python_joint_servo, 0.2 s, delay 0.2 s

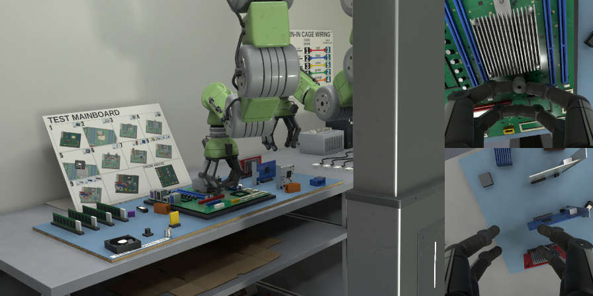R joints 18 0 42 73 114 155 20, 491 -334 980, 0 0 -100, 26 97 0, 56, tips 19 -36 146, 18 36 147, -18 36 147, -18 -36 147. L joints -31 -9 52 56 137 124 -114, 443 -22 903, 0 0 -100, -21 -98 0, 12, tips 17 14 130, 18 -14 130, -18 -5 129, -18 5 129. Torso joints 816. Base. Camera -613 969 1258, 72 -68 -16, -69 -72 -4
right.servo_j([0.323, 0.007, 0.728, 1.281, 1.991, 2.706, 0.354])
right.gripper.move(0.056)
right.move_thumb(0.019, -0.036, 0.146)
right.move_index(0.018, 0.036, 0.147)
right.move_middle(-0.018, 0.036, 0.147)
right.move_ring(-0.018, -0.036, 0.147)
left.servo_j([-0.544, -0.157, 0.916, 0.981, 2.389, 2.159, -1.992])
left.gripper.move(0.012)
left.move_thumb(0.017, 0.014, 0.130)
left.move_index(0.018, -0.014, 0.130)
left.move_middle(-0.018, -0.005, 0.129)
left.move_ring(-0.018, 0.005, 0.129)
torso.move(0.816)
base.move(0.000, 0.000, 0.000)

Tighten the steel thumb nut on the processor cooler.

right.servo_j([0.322, 0.012, 0.724, 1.278, 1.993, 2.704, 0.356])
left.servo_j([-0.540, -0.151, 0.919, 0.966, 2.391, 2.153, -2.056])
left.gripper.move(0.000)
left.move_thumb(0.019, -0.004, 0.117)
left.move_index(0.016, 0.014, 0.110)
left.move_middle(-0.018, 0.018, 0.110)
left.move_ring(-0.018, -0.019, 0.110)
